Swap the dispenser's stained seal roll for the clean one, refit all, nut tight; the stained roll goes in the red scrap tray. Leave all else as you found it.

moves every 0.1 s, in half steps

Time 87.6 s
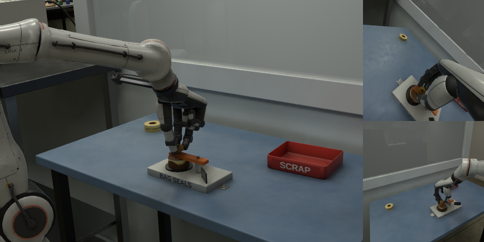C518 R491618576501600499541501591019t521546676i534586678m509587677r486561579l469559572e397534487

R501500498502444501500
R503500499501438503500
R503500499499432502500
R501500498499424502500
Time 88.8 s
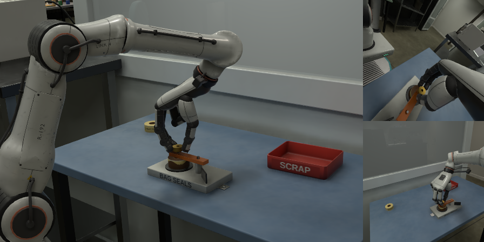C518 R492618576501600501412500548022t521544676i534587678m509588677r486561579l469559572e435538511

R498500499499522502500t500498500i500502500m500502500
R499500497500554500500t500498500i500503500m500503500
R497498496500578500500t500495500i500507500m500505500r500499502l500499502
R497496496501590498500i499507500r500495505l501496504
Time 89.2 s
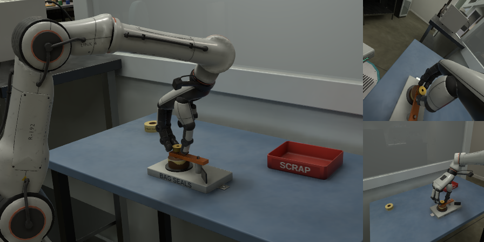C518 R492618576499600498441501581030t521541676i534592678m509593677r486561580l469559573e429535506

R498496499502592496500i499504500r500499507l501497507
R498496499504588497500r500499505l501499505
R499496497504582495500r500502506l501500503
R499496497503576495500m500500501r500501505l500501504
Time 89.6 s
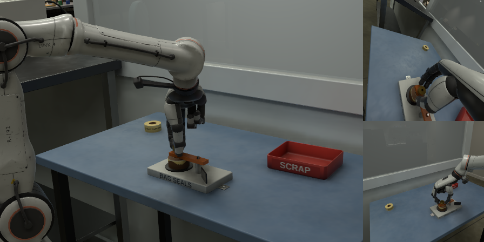C518 R492618576498600499502501600034t521539676i533595678m509594677r486559588l470556579e410532496

R498496499503568495500r500500503l500501504
R498496499503562495500r500499502l500500502
R498496499502556496500r500499502l501500502
R498496499502552496500
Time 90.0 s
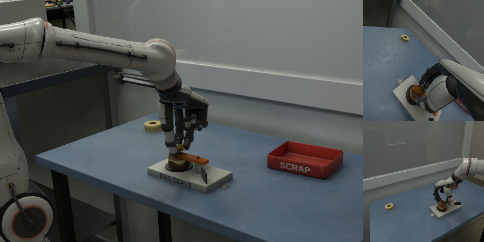C518 R492618576498600499546501589034t521539676i533595678m509594678r486559592l470556583e398533489

R498498499502546496500r500499502l501499502
R498498499502544496500
R500498500499542497500r500499501
R500496500499540497500
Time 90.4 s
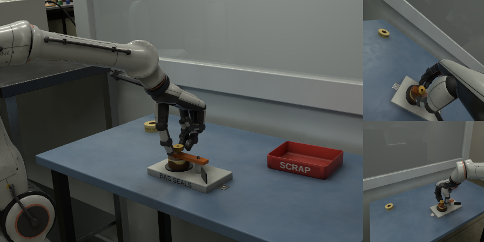C518 R492618575499600500573501568034t521539676i533595678m509594678r486558593l470555585e394535484

R500498500499542497500
R498498499501544498500
R499498502500546500500
R500498500498550499500
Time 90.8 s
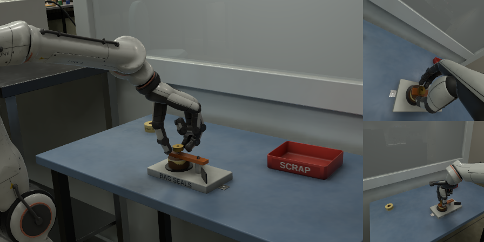C518 R491618575499600501592501540034t521539676i533595678m509594678r486558593l470555585e395535481

R502498501498558499500
R500498500498570499500
R500498500498582499500
R501498503498592499500
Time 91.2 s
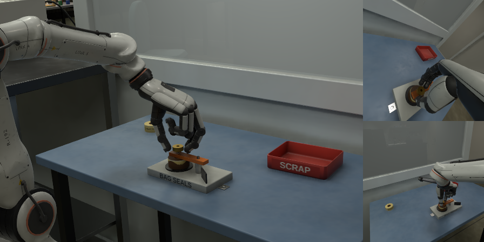C518 R492617575500600502599500484034t521539676i533595678m509594678r486558593l470555585e403533486

R501500503497596501500
R502502501496600503500
R500502500496600503500
R500502500496598503500
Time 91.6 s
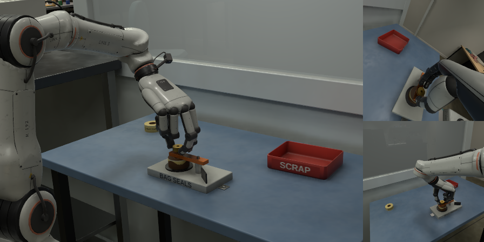C518 R492617576501600501561500421034t521539676i533595678m509594678r486558593l470555585e415533506

R500502500496600503500
R500502500498600504500
R500502500498600504500
R501502498500598504500
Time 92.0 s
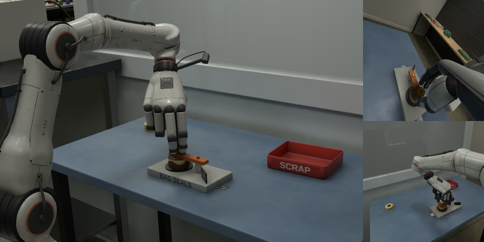C518 R492617576501600500500500400034t521539676i533595678m509594678r486558593l470555585e428539524

R501502498501594503500t501502500i500499500m500497499
R501500498501566503500t501507500i500493500m500495499
R499500497501532503500t500510500i500490500m500495500
R497500496501512503500t500503500i500496500m500496500
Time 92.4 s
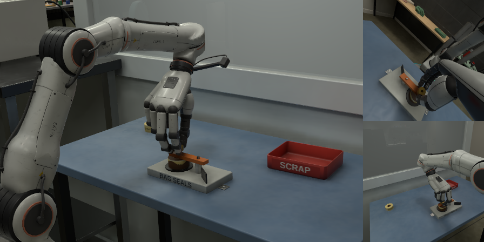C518 R492618576500600500451500413023t521544677i533587678m509589678r486558593l470555585e437543528

Rt500498500i500496500m500496500
R498500499500500500500m500495500
Rt501508498i500497499m500498499r500500499l500500499
Rt501515497i499496498m500496498r500500496l501500496
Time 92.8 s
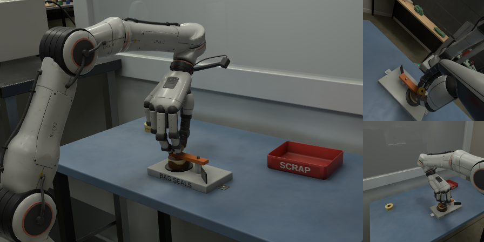C518 R492618576500600500451500413022t522543676i534586678m509587678r486557593l470555584e437543529

R501498498500494500500t501518496i499494498m499495497
R499498497500458500500m499494497r500500496l501501496
R497498496500420500500t501517495i499492498m500493497r500500496l501501496
R497496496500402500500t501517495m500493497r499500496
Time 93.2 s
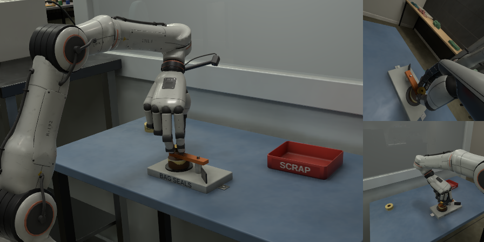C518 R492618576500600500479500402019t522545677i534585677m508587677r486557588l470556579e432541527

R499496497500398500500r499501496l500501497
R500496496499398497500r500501496l500501497
R498496495499400497500
R500496496501398498500t501518495r500501496l500501497
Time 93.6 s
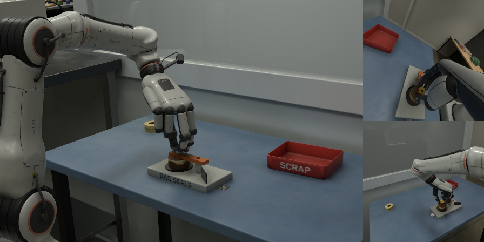C518 R492618576499600500560500420019t522545677i534585677m508586677r486558583l470557575e419535513

R500496496501398498500
R498496495501400498500
R498496495501400498500r499502498l500501499
R500498496504406497500
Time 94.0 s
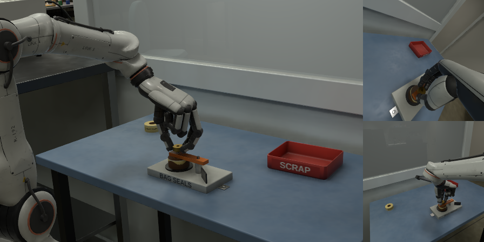C518 R492618576498600499597501475019t522546677i534585678m508586677r486559580l469558573e407532493

R500498496504412497500
R500496496504422497500
R500498496503434499500
R500498496503444499500t499517495m500494498r500501499
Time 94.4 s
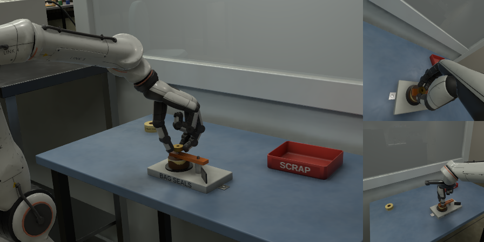C518 R491618576499600498592502539019t522546676i534585678m508587677r486560580l469559573e398534482

R502498496504450497500
R502498496503454499500
R502498496503456499500
R502498496503464499500
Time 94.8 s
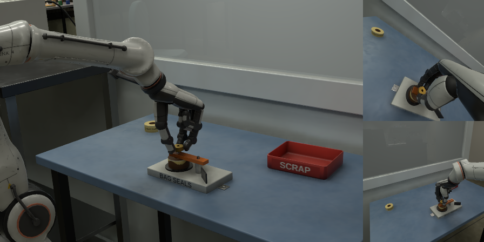C518 R491618576500600499576501565019t521546676i534585678m509587678r486561579l469559572e394535482

R502498496503474499500
R504494497502486501500
R504490497
hold
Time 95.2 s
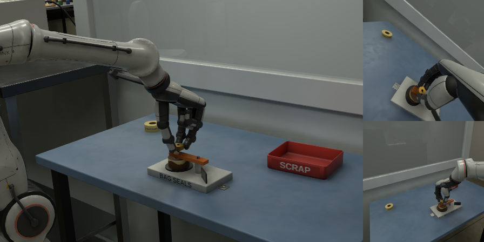C518 R492617576500600500567500574019t521546676i534585678m509587678r486561579l469559572e394534484

R501494498
R501496498
hold
hold
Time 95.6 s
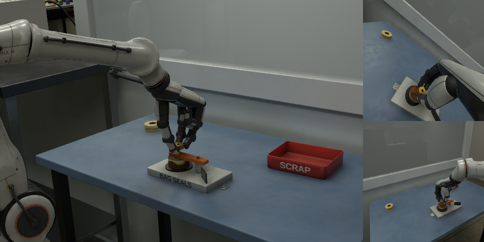C518 R492616576500600500567500574019t521546676i534585678m509587678r486561579l469559572e394535484

R501488498
R503474499
R520466514t502516495i498492497m500492497
R547468540
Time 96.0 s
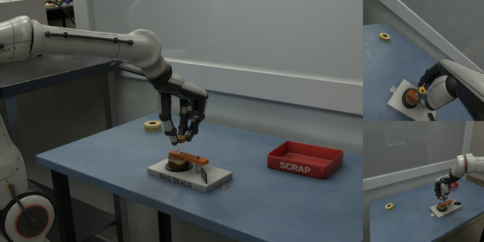C518 R495611578500600500567500574019t520546676i534585678m509588678r486561579l469559572e395534484

R573484561
R588502575
R585532572
R571562560
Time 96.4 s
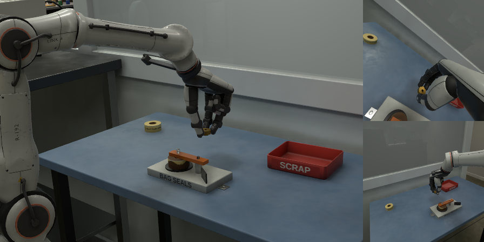C518 R513614593498600498567502574019t520547676i534585677m509588678r486561579l469559572e414533499

R545582539
R519588516
R502576501
R497550496t503515496m500493497
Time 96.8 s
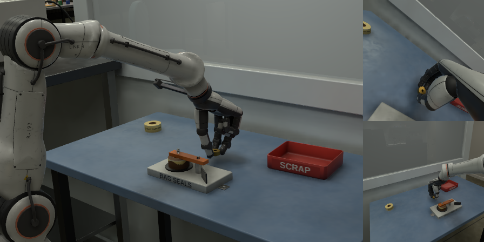C518 R517632597499600499567502574019t520547676i534585677m509588678r486561579l469559572e423534507

R496524498t501507498i499496499m500496499
Rt499500500i500501500m500500501
Rt499499500m500501500
R499498497t500499500i500502500m500502500
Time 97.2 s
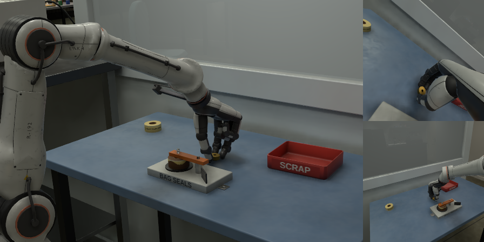C518 R517634597499600500567500574022t520545677i534587678m509589679r486561579l469559572e423534507

Rt500498500i500502500m500502499
Rt500497500i500503500m500503500
Rt501494500i500507500m500506500r500499502l500500503
Rm500505500r500497509l500499505
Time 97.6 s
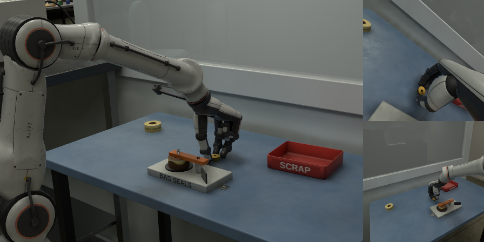C518 R517634597500600500567500574032t521540677i534592678m509594678r486560581l468559574e423534507

Rm500503500r500498507l502496506
Rl501497507
Rr500498505l500500504
Rl500501504
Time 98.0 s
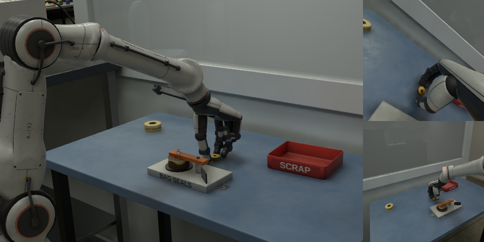C518 R517634597500600500567500574036t521538677i534595678m509596678r486558588l469556581e423534507

Rr500498504l501500502
Rr500500503l501499503
Rr500501502l501499501
R498486499r500501502l501499501
R498466499
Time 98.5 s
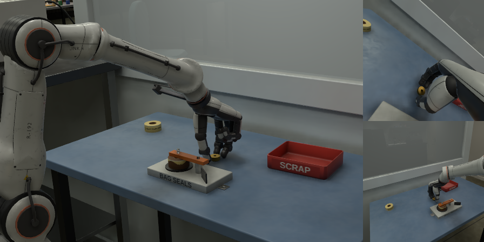C518 R517634597500600500567500574036t521538677i534595678m509596678r486556593l470556584e423534507

R499438497
R499414497
R494406480
R484414455
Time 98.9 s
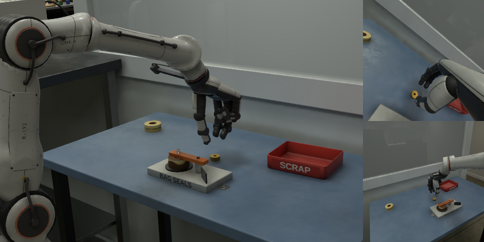C518 R516617595500600500567500574036t521538677i534595678m509596678r486557594l470555584e418533503

R474440425
R468474405
R463496396
R462504398
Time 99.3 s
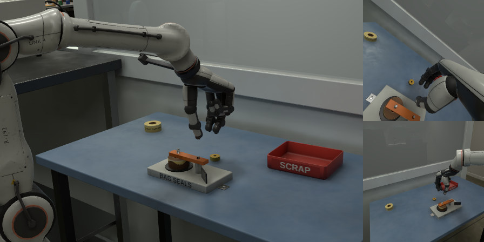C518 R510609577501600501567499574036t521538677i534595678m509596678r486557594l470555584e404533493

R470512415
R481522442
R490522469
R497514488
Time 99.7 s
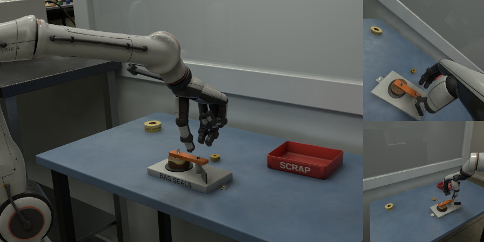C518 R505612564500600501567499574036t521538677i534595678m509596678r486557594l470555584e395534489

R500506496
hold
R500500500
hold
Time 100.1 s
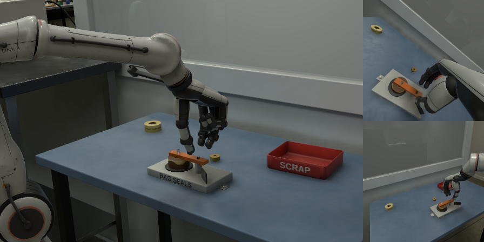C518 R505613563500600500567500574036t521538677i534595678m509596678r486557594l470555584e395534489

hold
hold
R500520500
R500540500
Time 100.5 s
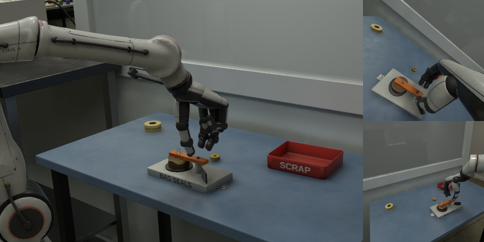C518 R505614563500600500567500574036t521538677i534595678m509596678r486557594l470555584e396534489

R500546500
R500538500
R498524499
hold
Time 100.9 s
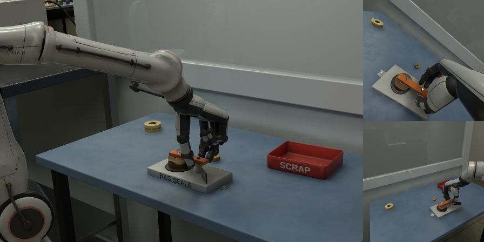C518 R505623564499600500567501574036t521538677i534595678m509596678r486557594l470555584e397533490

hold
Rt500503500i500498500m500497500
Rt500508500i500492500m500491500
Rt500512500i500489500m500487500
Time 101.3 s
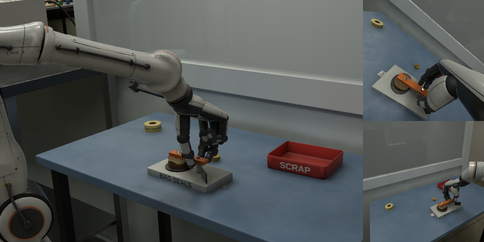C518 R505623564500600500567500574030t521541677i534593678m509592678r486557594l470555584e397533490

Rt500511500i499488500m500488500
Rt500501499i499500499m500499498
Rt501510496i498496498m500495496r500501497l500501498
Rt503523490i498490495m499490493r500500496l501500496
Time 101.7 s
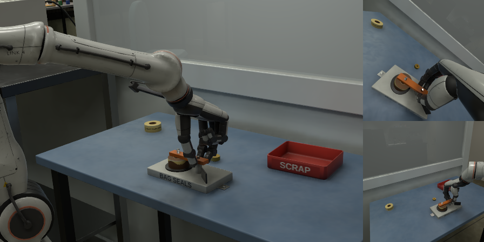C518 R505623564500600500567500574019t521547676i533588678m509587678r486557593l470555584e397533490

Rt504529488i498486495m499485493r500500496l501501496
R501498498t503527489i498486495r500500496l501501496
Rt503528490i498484495m499484493r500500496l501501496
Rr500501496
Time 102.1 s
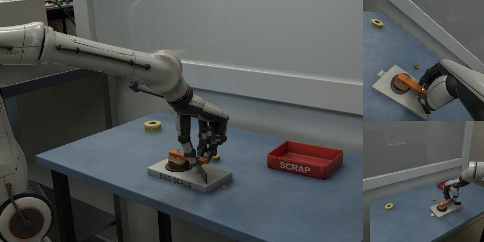C518 R505623564500600500567500574016t521550675i534587677m508587677r486557587l470557578e397533490

Rr500501496l500501497
Rr499501496l500501497
R500496500
R500484500r499501497l500501497
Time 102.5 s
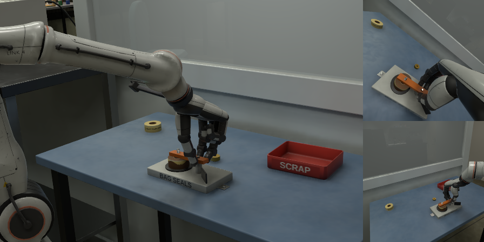C518 R505622564500600500567500574016t521549675i534586678m508586677r486558583l470558575e397533490

R501472498
R499464497
R504462497t503529489m500485494r500502498l500501499
R520464492
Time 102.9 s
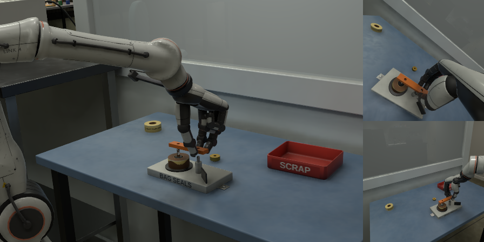C518 R506614563500600500567500574016t521549675i534586678m509586677r486559580l469559573e396534489

R540470486
R565488475
R586504468
R587526466r500502499
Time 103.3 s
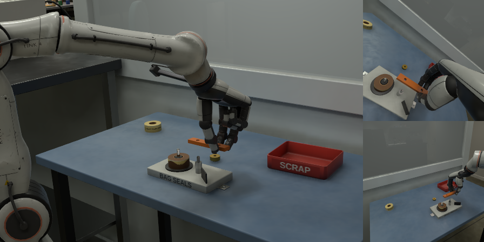C518 R521613558499600500567500574016t521549675i534586678m509586678r486560580l469560572e405532494

R571546472
R538564485
R512572494
R498558499
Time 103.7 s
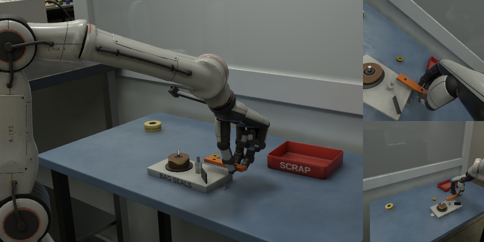C518 R529625555498600500567501574016t521549675i534586678m509586678r486561579l469560572e416533498

R497536501t502522492i498489496m499488495
R497514501t501507498i499496499m500496499
R498504499t500499500i500501500m500501500
Rt500499500i500501500m500501500
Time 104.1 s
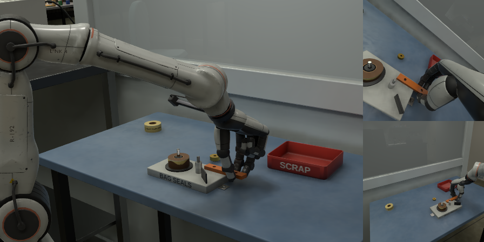C518 R528630555500600500567500574019t521547676i534587678m509588678r486561579l469560572e417533498

Rt500499500i500502500m500502500
Rt500499500i500502500m500502500
Rt500496500i500505500m500505500r500499502l500499502
Rt500494500l500500504
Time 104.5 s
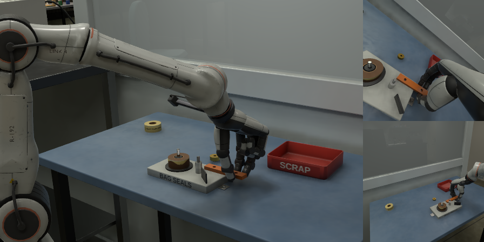C518 R528630555500600500567500574026t521544676i534591678m509592678r486561580l469559573e416533498

Rt500495501r500497508l500498505
Rr500498505l501497508
Ri499500500r500498509
Rr500499507l501500504
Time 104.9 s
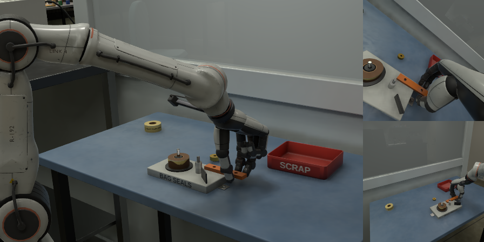C518 R528630555500600500567500574032t521540677i534593678m509593678r486558587l469556581e416533498

Rt501499500r500499506l501500502
Rl501500502
hold
R498496499l500499501
R498476499l500499501
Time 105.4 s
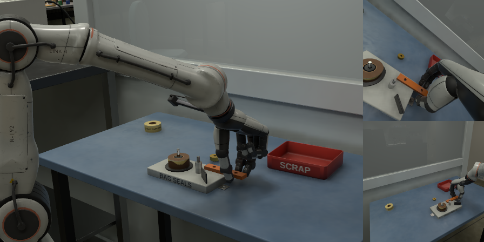C518 R528630555500600500567500574032t522540677i533593678m509593678r486557593l470556584e416533498

R498452499t500497500i500503500m499503500r500500501
R497422501t500492500i500509500m499508500
R488408506t500487500i500514500m500513500
R458420522t500483500i500517500m500516500
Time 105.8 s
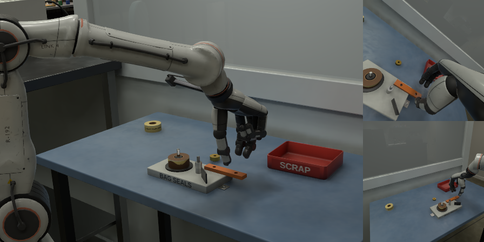C518 R527615556500600500567500574048t521532677i533602678m509601678r486557594l470555585e412532497

R427446543m500512500
R405474555t500493500
R400492556
R400500556
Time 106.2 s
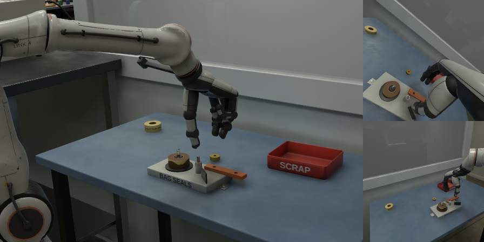C518 R509608566500600500567500574072t521520677i533613678m509613678r486557594l470555585e399533490

R405504555
R427514541
R451520528
R476516513
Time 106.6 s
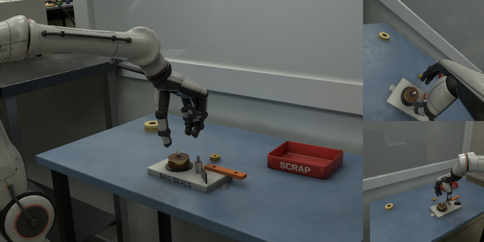C518 R493611575501600499567500574072t521520677i533613678m509613678r486557594l470555585e393535483

R492510503
hold
hold
hold
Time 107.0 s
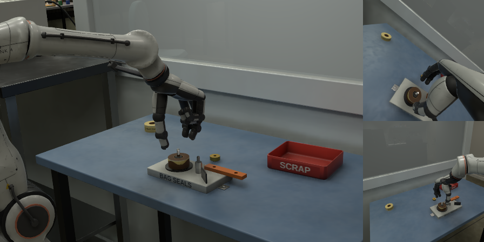C518 R491612576500600500567500574072t521520677i533613678m509613678r486557594l470555585e393535483

hold
hold
R502500501
hold
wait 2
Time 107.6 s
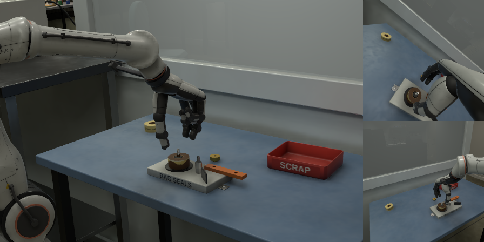C518 R492612576500600500567500574072t521520677i533613678m509613678r486557594l470555585e394535483

R501516498
R501536498
R498548499
R498550499501500498500
